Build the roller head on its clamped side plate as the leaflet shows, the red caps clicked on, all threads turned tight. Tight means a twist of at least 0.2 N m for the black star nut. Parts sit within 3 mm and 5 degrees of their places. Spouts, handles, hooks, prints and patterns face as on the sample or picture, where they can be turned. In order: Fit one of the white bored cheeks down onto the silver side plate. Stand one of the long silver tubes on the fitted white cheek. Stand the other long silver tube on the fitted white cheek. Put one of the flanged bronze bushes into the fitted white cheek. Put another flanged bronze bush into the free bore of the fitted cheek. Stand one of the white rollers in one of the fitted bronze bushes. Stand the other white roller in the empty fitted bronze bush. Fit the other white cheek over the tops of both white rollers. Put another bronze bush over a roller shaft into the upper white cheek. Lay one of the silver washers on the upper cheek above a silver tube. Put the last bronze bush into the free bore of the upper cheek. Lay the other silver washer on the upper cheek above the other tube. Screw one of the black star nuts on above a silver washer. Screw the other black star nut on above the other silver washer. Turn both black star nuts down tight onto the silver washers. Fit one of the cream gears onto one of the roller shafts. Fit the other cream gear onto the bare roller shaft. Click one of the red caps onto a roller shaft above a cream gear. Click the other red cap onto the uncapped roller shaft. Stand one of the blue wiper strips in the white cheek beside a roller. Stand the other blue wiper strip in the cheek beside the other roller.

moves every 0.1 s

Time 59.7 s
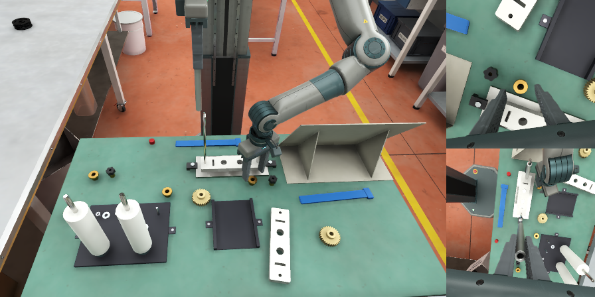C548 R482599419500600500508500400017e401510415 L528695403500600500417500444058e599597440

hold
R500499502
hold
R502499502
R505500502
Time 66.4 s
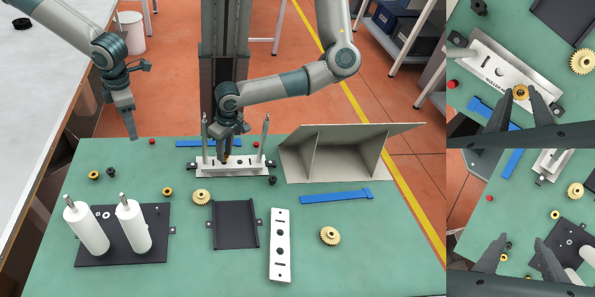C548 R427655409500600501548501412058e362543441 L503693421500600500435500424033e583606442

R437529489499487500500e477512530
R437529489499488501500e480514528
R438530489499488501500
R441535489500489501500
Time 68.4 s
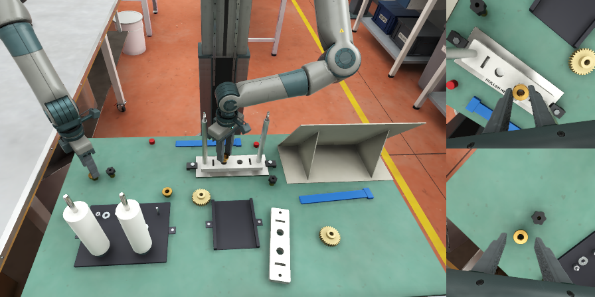C548 R388696402500600500570500428058e361561447 L503693420500600500435500424033e583606442

hold
R501502501 L501502502
R501506501500499500500 L501505502
R501513501 L501510502
R501517501 L500512501
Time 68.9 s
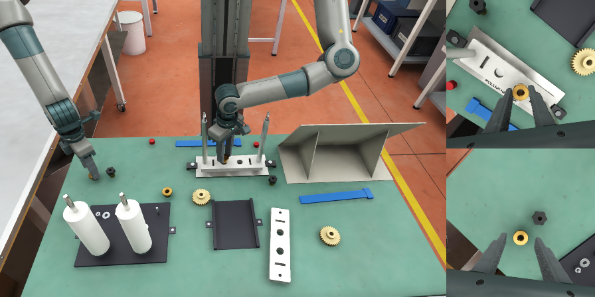C548 R388699402500600500570500429058e362562446 L503695421500600500435500424033e583607442

R501516501 L500515501
R501511501 L501516501
R501506501 L501518502
R501502501499500500460 L501519502
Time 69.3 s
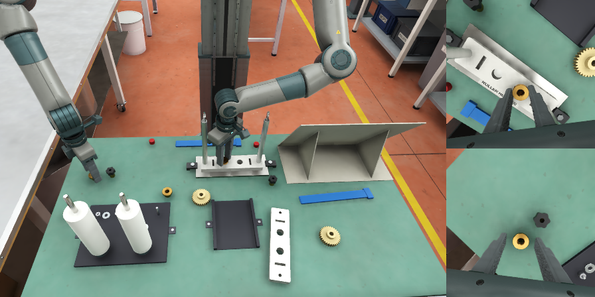C548 R388703402500600500570500429057e364565445 L503700421500600500435500424033e582608443

R501500500500500500460 L501520502
R501499500500500500460 L501517501
R501499500500500500490
R501500500500500500490 L502516502
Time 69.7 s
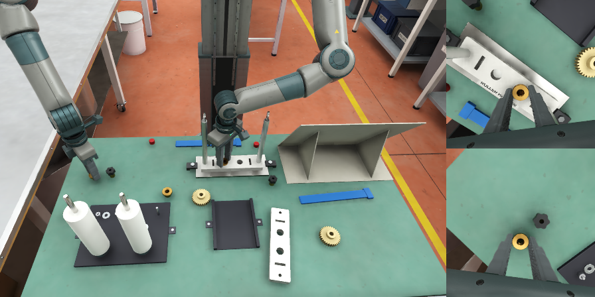C548 R389703403500600500571500429033e365566445 L503701421500600500435500424033e580609443

R500500500500500500490 L502512502
L502508502
L502504502
R500499500 L502501502
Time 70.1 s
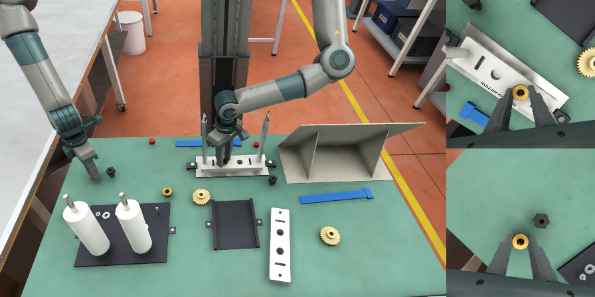C548 R389703402500600500570500429033e364566445 L503701421500600500435500424033e581609443

hold
hold
hold
R500494501 L501501502500500500513
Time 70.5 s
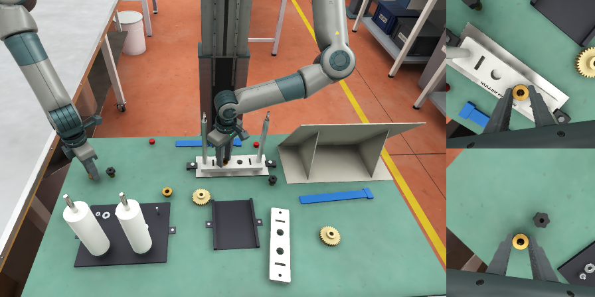C548 R389703402500600500570500429033e364566445 L503701421500600500435500424033e581609443

R501488501 L501500502
R502475501 L501496502
R506464500 L501488501
R515457500 L501477501
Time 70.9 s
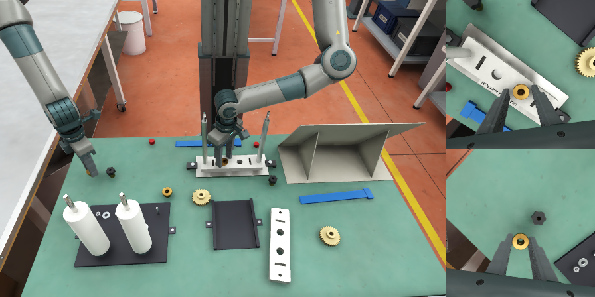C548 R389697402500600500570500429033e361562447 L503700421500600500435500424046e581608443

R529457499500501500500 L502466500
R545464497500502500500e507485486 L504459497
R558473496500503500500 L509457493
R567482495500503500500 L517465486
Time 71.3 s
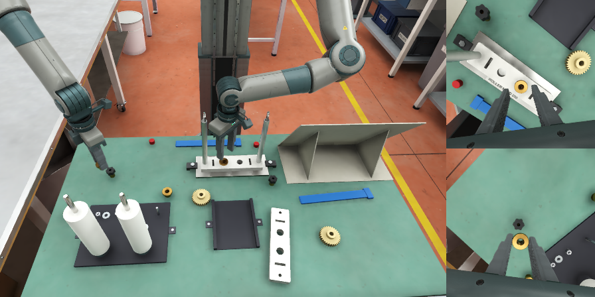C548 R403684400500600500569500427033e361556445 L504686419500600500435500424046e585604440

R570488495501503500500 L525474479
R572490495500503500500 L535483471
R572491496500503500500 L543486465
R572491496500503500500e541508467 L550488463
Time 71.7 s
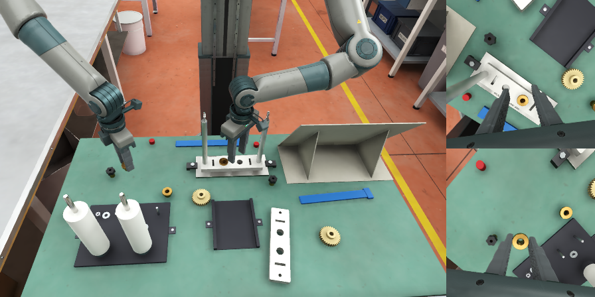C548 R426681398500600500566500425033e371558435 L515681409500600500435500424046e593597437

R572491496500503500500e544508467 L555489462
R572491495e546506468 L558493464
R572492496500502499500e549509470 L559497465
R572493497500502499500 L560499466
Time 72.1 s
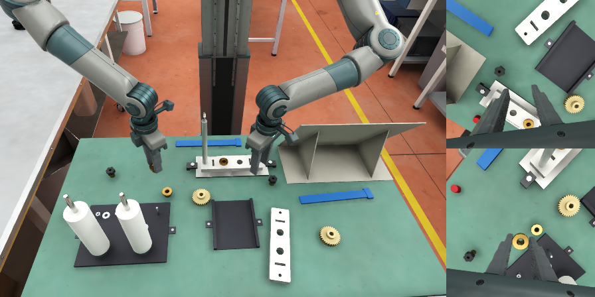C548 R450679395500600501564500423033e385560424 L533679396500600501435500424046e604591437

R572494498 L559499468
R573495499499502500500 L556498470
R572496502 L551498472
R572497506 L542499477
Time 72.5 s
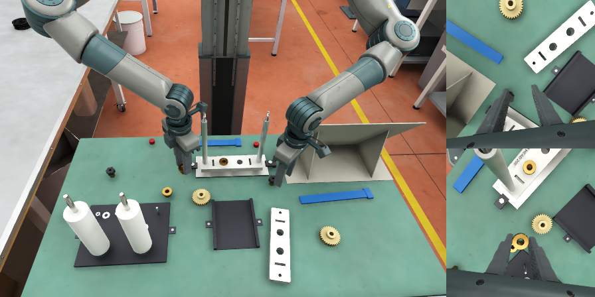C548 R473677394500600500563500422033e402564415 L551678386500600501435500424046e612586439

R571498511e559511484 L534499481
R569499518500499499500e559511487 L524499487
R566499525500497499500 L516499492
R561499534500494499500 L508499496
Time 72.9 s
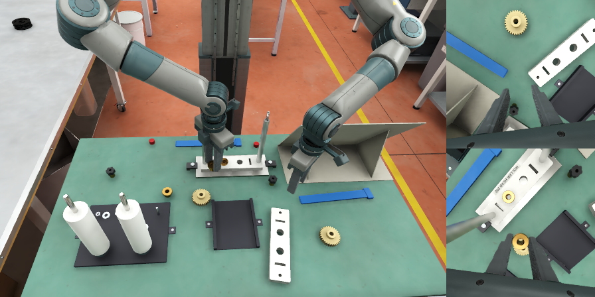C548 R496677399500600500564500423033e421567410 L559679381500600501435500424046e615584439

R556500542499492500500
R549502549499490500500
R543507552500489500500
R533516547500490500500
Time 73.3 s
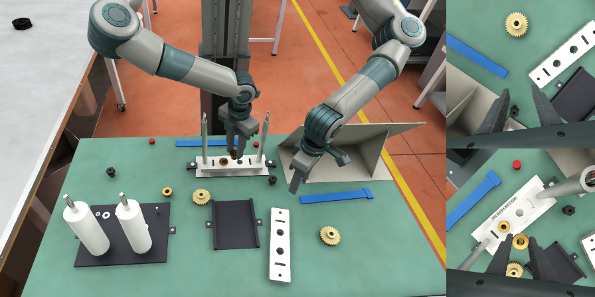C548 R513679413500600500572500431033e436572409 L559679380500600500435500424046e615584439

R524524538501492500500
R513531526501494499500
R506532514
R502527507
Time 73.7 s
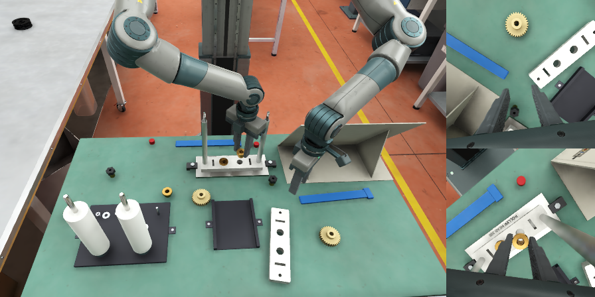C548 R518689421500600501576500435033e444580412 L559679380500600500435500424046e615584439

R500519502
R499510501499500500500
hold
hold
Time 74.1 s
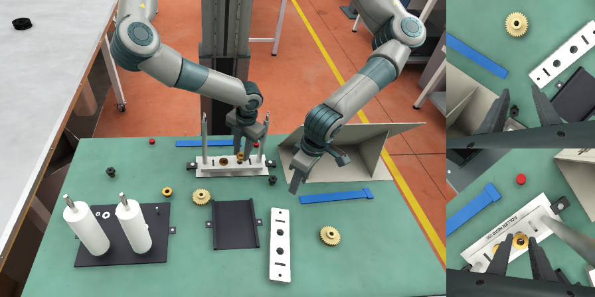C548 R518693421500600500576500435033e445583414 L559679380500600500435500424046e615584439

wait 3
R499499501
R498499502 L498499502
hold
hold
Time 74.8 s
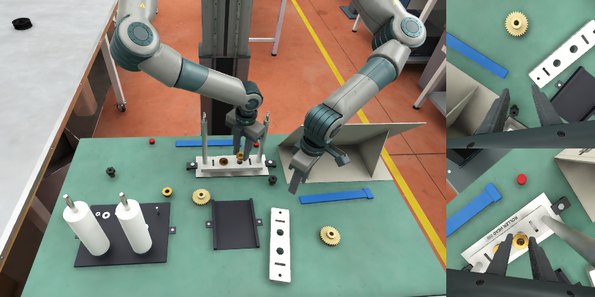C548 R518693422500600500576500436033e445583414 L559679380500600500435500424046e615584439

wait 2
R498503500
R498506500
R498511500500500501500
R499513501
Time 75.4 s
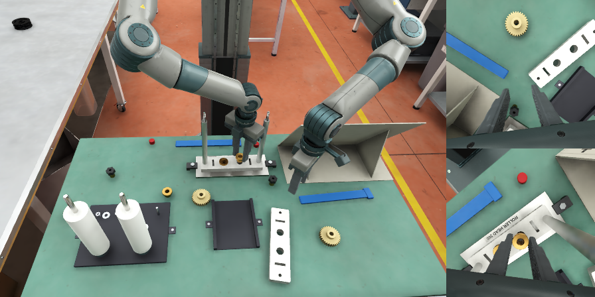C548 R518694422500600500576500435033e445584414 L559679381500600500435500424046e615584439

R499515501
R500516501
R500520501500500499500
R499526501
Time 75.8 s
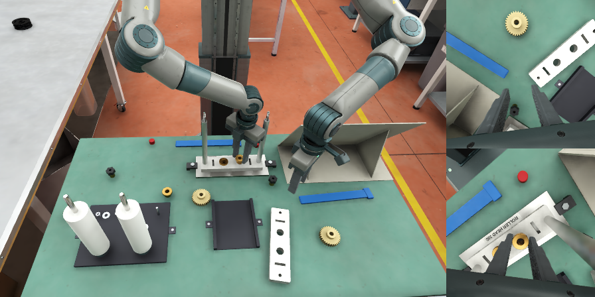C548 R518696422498600500576502436033e447585415 L559678381500600500435500424046e615584439

R499529500
R498519500 L499499499
hold
hold
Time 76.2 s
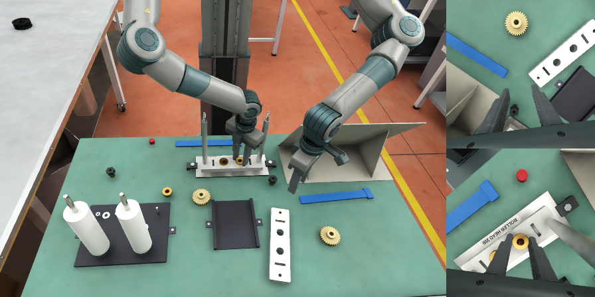C548 R518700422499600500576501436033e447588417 L559678381500600500435500424046e615584439

R497512500
R497508500
R498504500
R498501500
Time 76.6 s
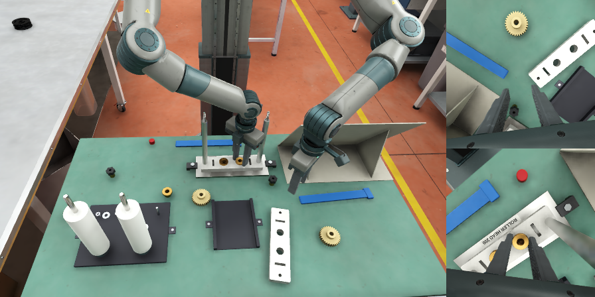C548 R518700422500600500576501436033e447588416 L559679380500600500435500424046e615584439

R498500500
hold
hold
hold
hold
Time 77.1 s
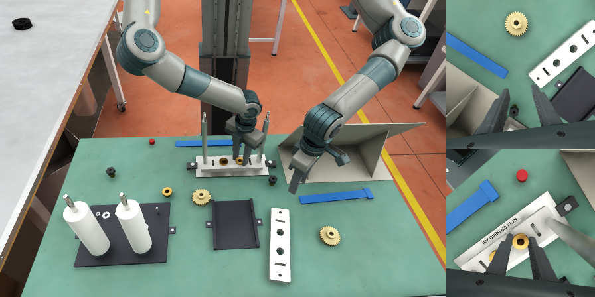C548 R518700422500600500576501436033e447588416 L559679380500600500435500424046e615584439

R498500500500500500513
hold
hold
hold
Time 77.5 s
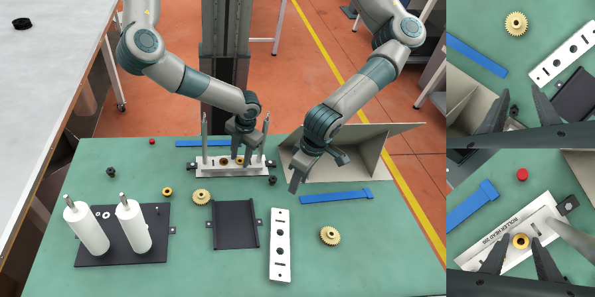C548 R518701421499600501576501436046e446588416 L559679380500600500435500424046e615584439

hold
R499494501e501495497
R499487501e500490495
R499474500
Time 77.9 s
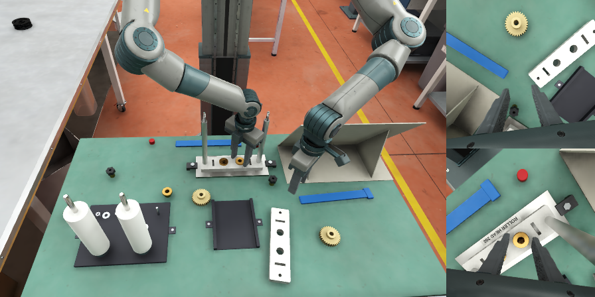C548 R518698421500600500576501436046e446587416 L559679380500600500435500424046e615584439

R498462500
R496448497500501500500
R492439493500502500500
R485436483500504500500
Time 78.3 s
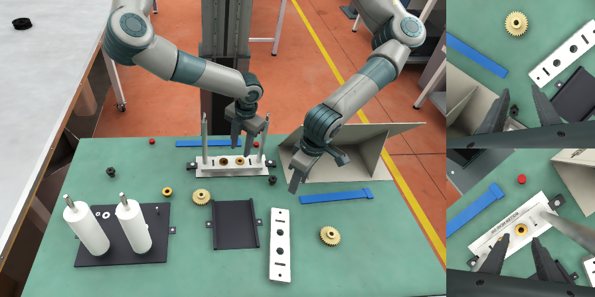C548 R517685420500600500576500435046e443577411 L559679380500600500435500424046e615584439

R477439475500505500500
R469448465500506500500
R463456458501506500500
R459463453501507500500
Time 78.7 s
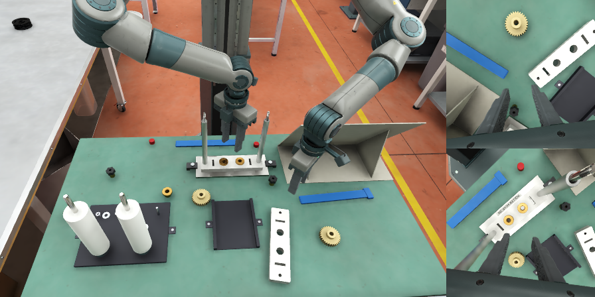C548 R506665409500600500571500430046e431564407 L559679380500600500435500424046e615584439

R457465451501507500500e459468498
R457467451500507500500e462469500
R457467451500507500534
R458467451500507500500
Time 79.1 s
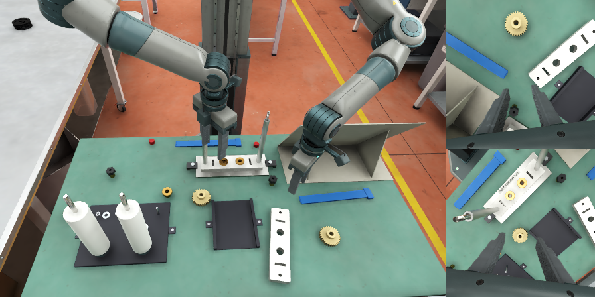C548 R492654392500600501565500424078e417553408 L559678380500600500435500424046e615584439

R458467451500507501500
R457467451500507501500
R457468451500507501500
R457468451499507500500
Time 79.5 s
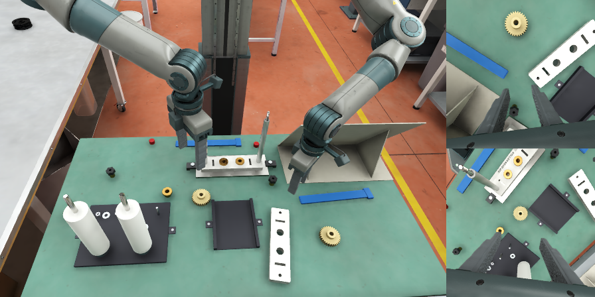C548 R478644376500600501559501419080e407546410 L559679380500600500435500424046e615584439

R458467451499507500500
R457467451499507500500
R458467451500507500500
R458467451500507500500
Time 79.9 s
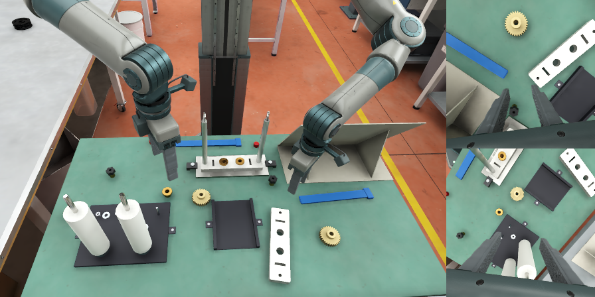C548 R463633360500600501552501415080e401541412 L559679380500600500435500424046e615584439

R459468451500507500500
R461472454499507501500
R463479458499507501500
R469492465499506501500
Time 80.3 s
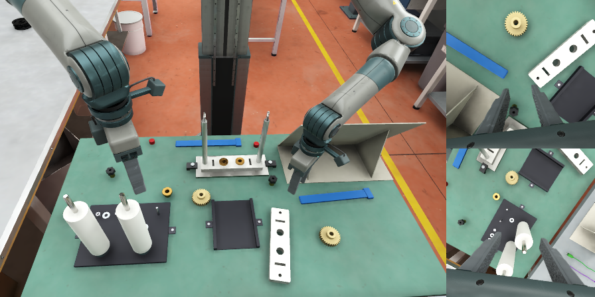C548 R450625345500600501545501411080e400537412 L559679380500600500435500424046e615584439

R476506472499505500500
R484525482
R491538491500502500500
R496543497
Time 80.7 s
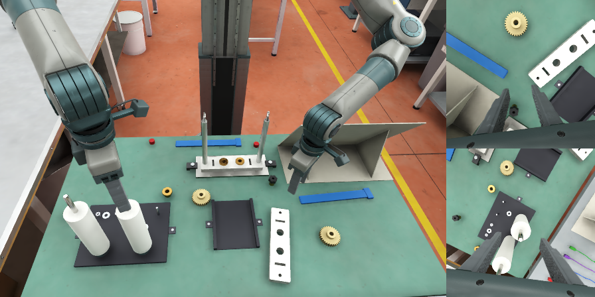C548 R444633339500600501542501409080e403542411 L559679380500600500435500424046e615584439

R499539500
R500530501e513515498
R500520502e510511498 Le497504500
R500510502
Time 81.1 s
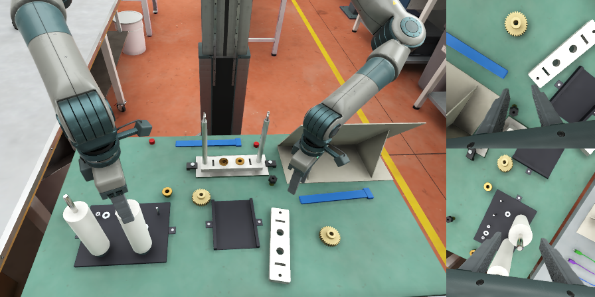C548 R444643339500600501542501409080e406548410 L559679380500600500435500424046e615584439

hold
hold
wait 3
R501498502
R502498502
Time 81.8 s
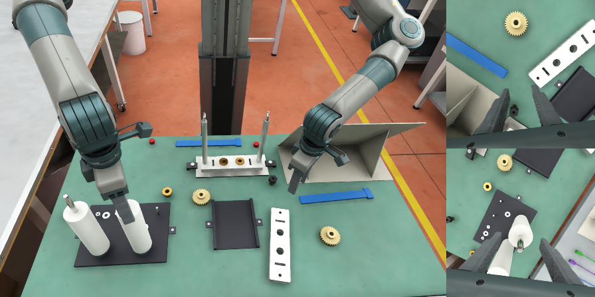C548 R444644339500600501542501409080e406548410 L559679380500600500435500424046e615585439

hold
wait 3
L500498501
R500498501e504503499 Le499502499
Re503505499 Le500505498
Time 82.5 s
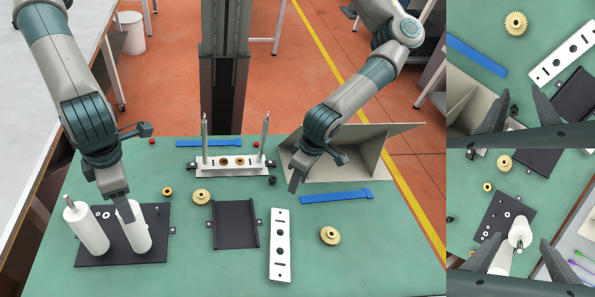C548 R445644339500600501542501409080e406548410 L559678380500600500435500424046e615585439

Re502508499 Le502508498
R500498502e500509499 L500498501e503509497
Re500510499 Le504511497
Re499512499 Le505512497
